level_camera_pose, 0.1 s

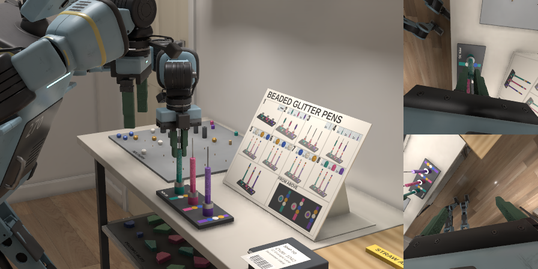R -132 321 1177, 0 100 0, -11 0 -99, 110. L -61 522 1529, 0 100 0, 93 0 36, 14. Base. Camera 1454, 0 30 96, 100 0 0
R467580544500600500489500401110 L485631632500600500593500536014 B500500500

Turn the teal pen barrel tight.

L485631632500600499595500533010
